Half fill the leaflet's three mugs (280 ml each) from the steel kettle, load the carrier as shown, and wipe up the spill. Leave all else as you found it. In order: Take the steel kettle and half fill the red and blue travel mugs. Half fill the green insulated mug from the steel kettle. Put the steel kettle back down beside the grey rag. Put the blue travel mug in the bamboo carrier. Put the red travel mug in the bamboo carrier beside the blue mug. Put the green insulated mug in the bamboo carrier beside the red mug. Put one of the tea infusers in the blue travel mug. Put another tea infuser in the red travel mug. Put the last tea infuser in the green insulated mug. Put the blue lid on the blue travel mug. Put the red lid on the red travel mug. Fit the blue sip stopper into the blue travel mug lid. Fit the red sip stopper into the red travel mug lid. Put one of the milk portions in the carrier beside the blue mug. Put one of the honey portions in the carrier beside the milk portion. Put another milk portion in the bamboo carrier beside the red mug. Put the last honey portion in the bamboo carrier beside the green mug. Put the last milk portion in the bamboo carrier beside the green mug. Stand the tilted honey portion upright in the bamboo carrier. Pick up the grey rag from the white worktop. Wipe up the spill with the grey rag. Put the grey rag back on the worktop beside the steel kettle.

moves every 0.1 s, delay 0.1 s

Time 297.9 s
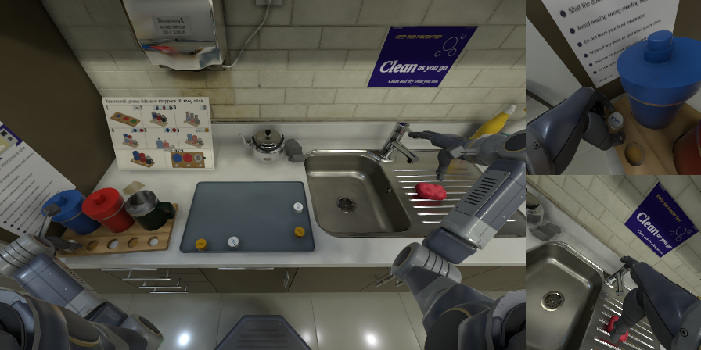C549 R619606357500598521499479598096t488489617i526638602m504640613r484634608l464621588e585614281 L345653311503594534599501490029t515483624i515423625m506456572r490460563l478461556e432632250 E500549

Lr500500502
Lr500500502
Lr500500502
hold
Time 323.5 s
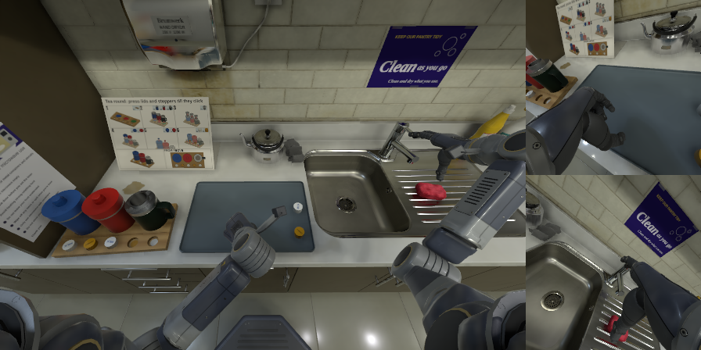C549 R619606358500598521499479598096t488489617i526638602m504640613r484634608l464621588e584614281 L491645321524594524569501428029t515484624i515423625m507456574r490460566l479461559e442634244 E500549

L554499503499510499500
L554499503500511499500e518486549
L553499502500510499500
L545499502500509499500
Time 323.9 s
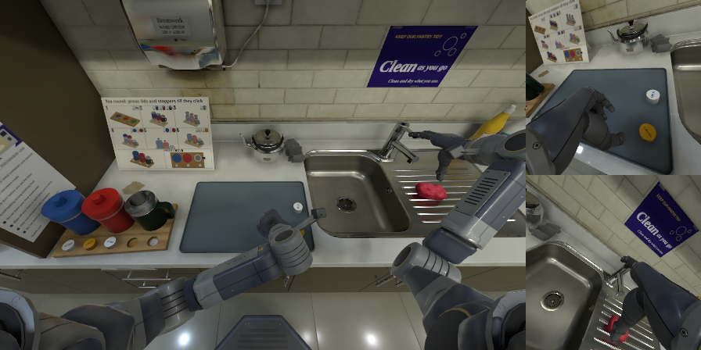C549 R619606357500598521499479598096t488489617i526638602m504640613r484634608l464621588e584614281 L515646323527594520557501418029t515484624i515423625m507456574r490460566l479461559e446629268 E500549

L534499501500507499500
L518499500
hold
L499499499500501499500
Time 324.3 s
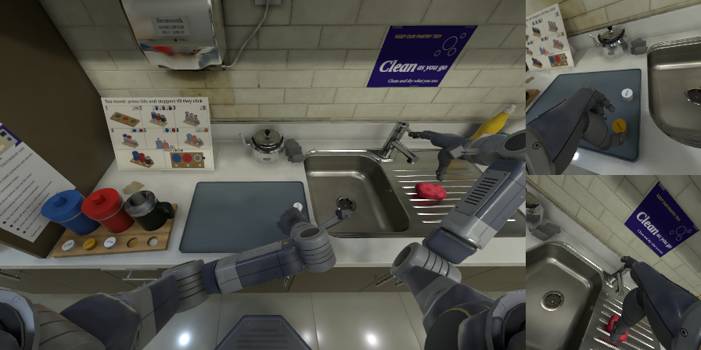C549 R619606357500598521499479598096t488489617i526638602m504640613r484634608l464621588e584614281 L528645323529594518551501414029t515484624i515423625m507456574r490460566l479461559e454625277 E500549

hold
hold
hold
L499509499
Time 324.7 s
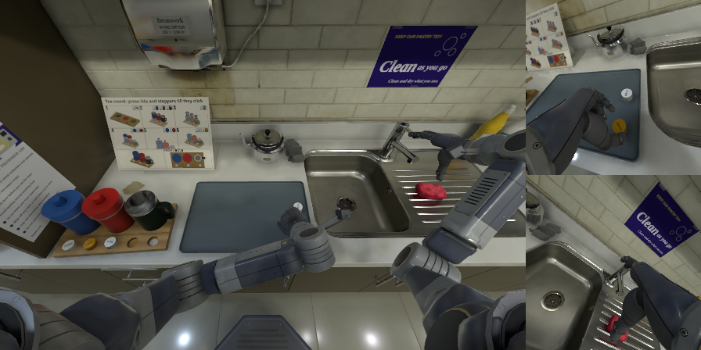C549 R619606357500598521499479598096t488489617i526638602m504640613r484634608l464621588e584614281 L528645323530594518551500414029t515484624i515423625m507456574r490460566l479461559e454625277 E500549

L499519499
L499520499500500500500
L498517499
L498510500
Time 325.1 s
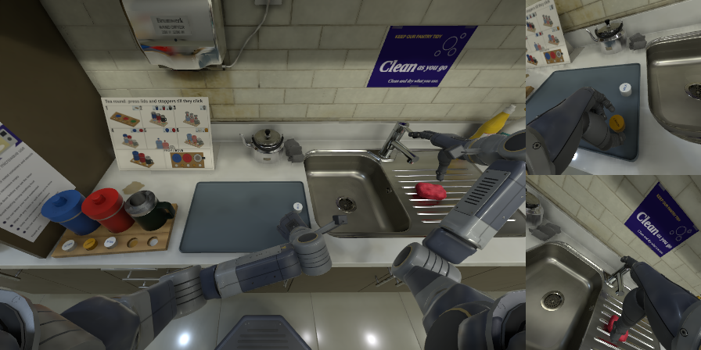C549 R619606357500598521499479598096t488489617i526638602m504640613r484634608l464621588e584614281 L528653323529594517550500414029t515484624i515423625m507456574r490460566l479461559e453626274 E500549

hold
L499499499
hold
hold
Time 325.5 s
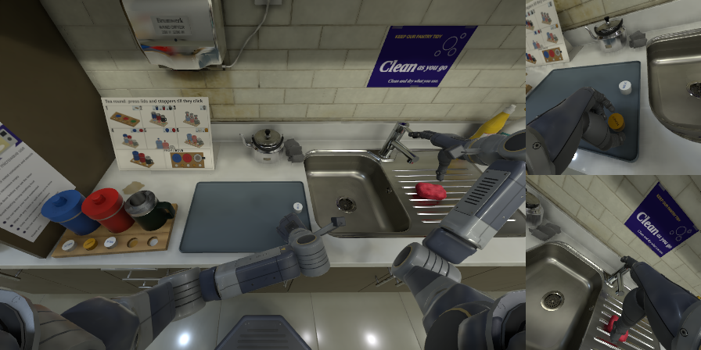C549 R619606357500598521499479598096t488489617i526638602m504640613r484634608l464621588e584614281 L528654324529594518551500414029t515484624i515423625m507456574r490460566l479461559e452627273 E500549

hold
Lt500495500i500505500
hold
Lt500495500i500505500
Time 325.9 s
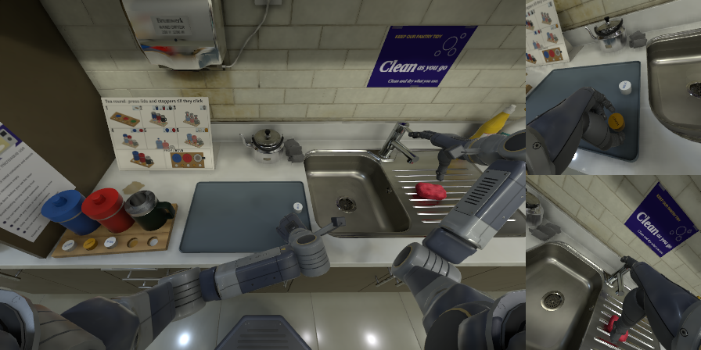C549 R619606357500598521499479598096t488489617i526638602m504640613r484634608l464621588e584614281 L528654324529594518551500414026t515482624i515425625m507456574r490460566l479461559e452627273 E500549

Lt500496500i500505500
Lt500496500i500505500
Lt500496500i500505500
Lt500496500i500506500
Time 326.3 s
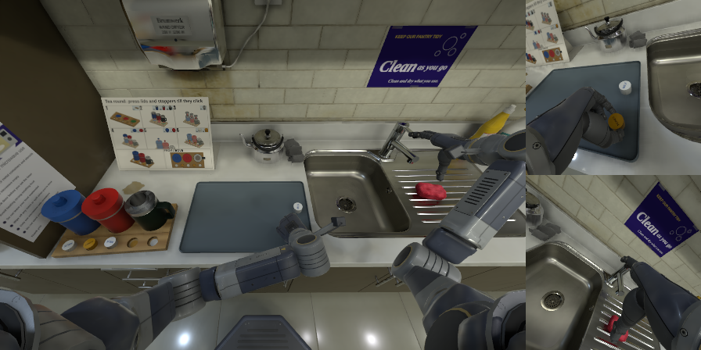C549 R619606357500598521499479598096t488489617i526638602m504640613r484634608l464621588e584614281 L528654324529594518551500414018t515477624i515431626m507456574r490460566l479461559e452627273 E500549

Lt500498499i500503499
Lt501493498i502508498m500500499r500500499l500500499
Lt501487497i502513496m500500497r500500497l501500497
Lt501485497i502514497
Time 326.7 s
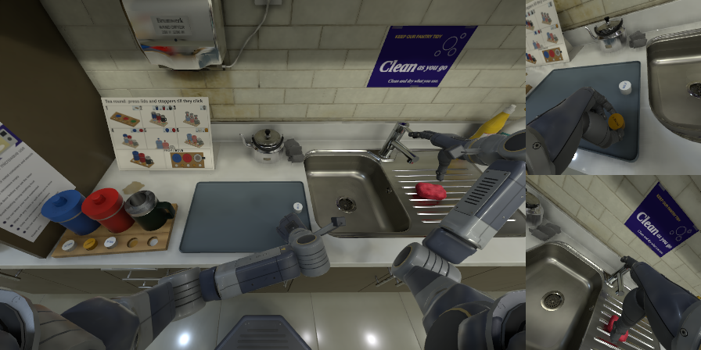C549 R619606357500598521499479598096t488489617i526638602m504640613r484634608l464621588e584614281 L528654324529594518551500414017t515476624i515433625m507456573r490460565l478461559e452627273 E500549

Li501513496m500500497r500500497
Lm500500497r500500497l500500498
Li502514496m500500497l500500498
Lm500500497r500500497l500500498
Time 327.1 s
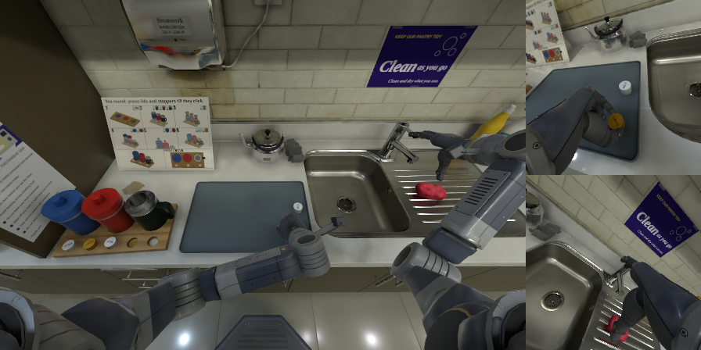C549 R619606357500598521499479598096t488489617i526638602m504640613r484634608l464621588e584614281 L528654324529594518551500414016t515476624i515433625m507456569r490460561l479460555e452627273 E500549

L498495499m500500497r500500497l500499498
L496486499500499500500
L485481498500497500500m500500497r500499498l500499498
L468483497500494500500e486505492
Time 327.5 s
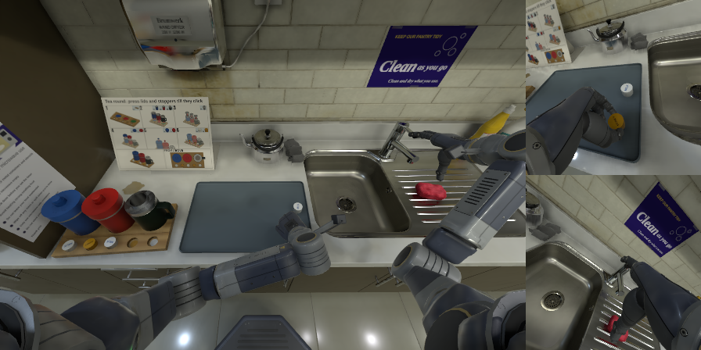C549 R619606357500598521499479598096t488489617i526638602m504640613r484634608l464621588e584614281 L525649323529594518552500415016t515476624i515433625m507456566r491460558l479459553e452627273 E500549

L454489496500491500500e479509481
L448494495500490500500t502486497m500499498r499499499l500499499e478511470
L446498495500490500500
L446499495500489500500
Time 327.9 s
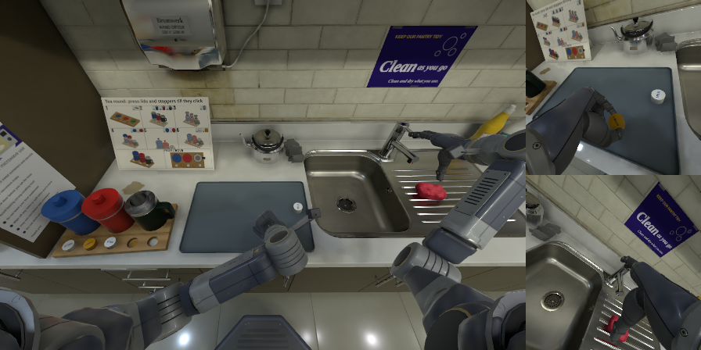C549 R619606357500598521499479598096t488489617i526638602m504640613r484634608l464621588e584614281 L504646322527594522564500423016t515475624i515434625m507455563r490458557l478459552e443632260 E500549

L446500495500489501500i502513497r500499499
L446500496500489501500
L446499496501489500500
L445499495501489500500
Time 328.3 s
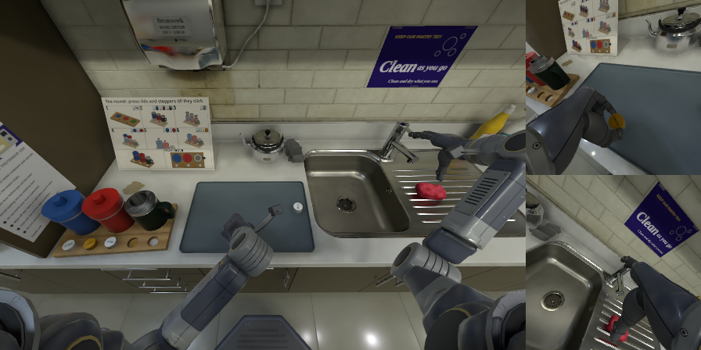C549 R619606357500598521499479598096t488489617i526638602m504640613r484634608l464621588e584614281 L483646321523594525574499433016t515475624i516434625m507455563r490458556l478458551e441634243 E500549

L445500495500489501500
L445500496500489501500
L446499496501489500500
L446499495501489500500
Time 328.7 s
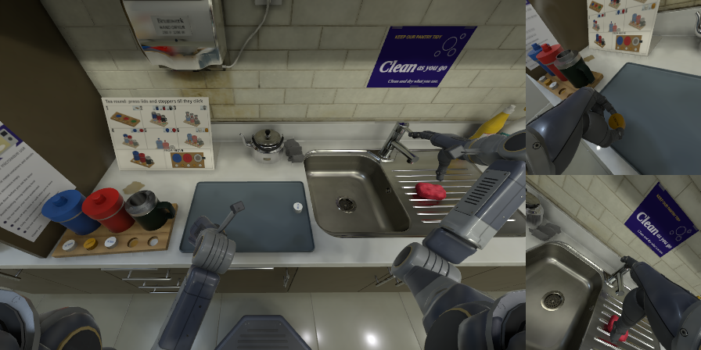C549 R619606358500598521499479598096t488489617i526638602m504640613r484634608l464621588e584614281 L457646319519594529585500447015t515475624i516434625m507455563r490458556l478458551e449631221 E500549

L446499495500489501500
L446499496500489501500
L445499496500489500500
L445500495500489500500
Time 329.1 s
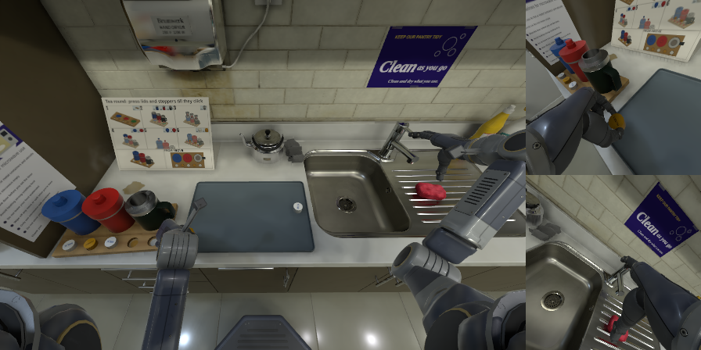C549 R619606358500598521499479598096t488489617i526638602m504640613r484634608l464621588e584614282 L436646318514594531592500460015t515475624i516434625m507455563r490458556l478458551e453630218 E500549

L446499495500489500500
L446499496500489501500
L446499496500489501500
L446499496501489500500
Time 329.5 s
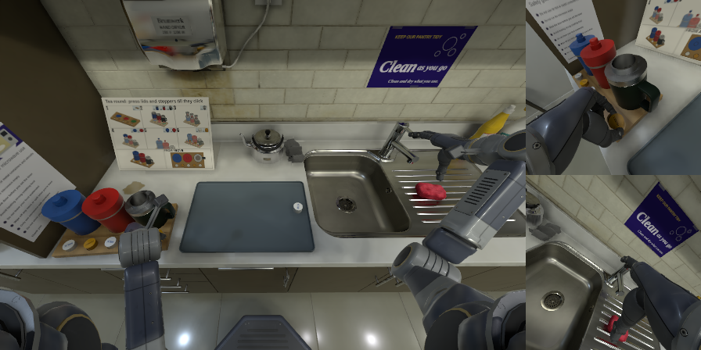C549 R619606358500598521499479598096t488489617i526638602m504640613r484634608l464621588e584614281 L412646316508594533597500475015t515474624i516434625m507455563r490458556l478458551e455631223 E500549

L452500496501490500500
L461502496500492500500
L474502497500494501500
L489501498500497501500
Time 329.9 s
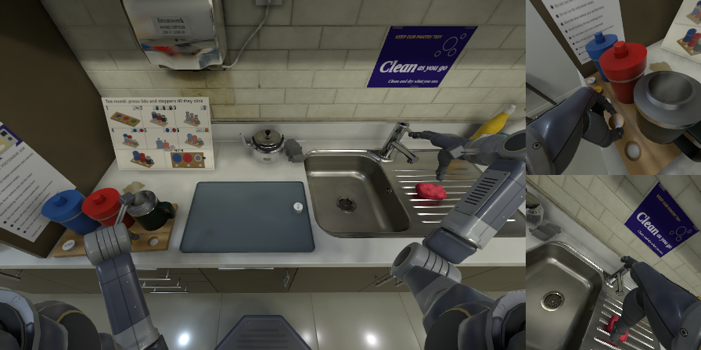C549 R619606358500598521499479598096t488489617i526638602m504640613r484634608l464621588e585614281 L392646315504594534599500490014t515474624i516435625m507455563r490458556l478458551e453633233 E500549

hold
hold
hold
hold
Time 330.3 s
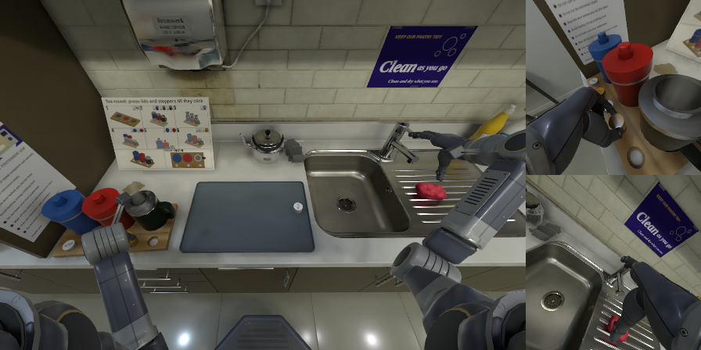C549 R619606358500598521499479598096t488489617i526638602m504640613r484634608l464621588e584614281 L392646315503594534600500490014t515474624i516435625m507455563r490458556l478458551e452633233 E500549

L499505499
L499510498
L499511498
L500509498
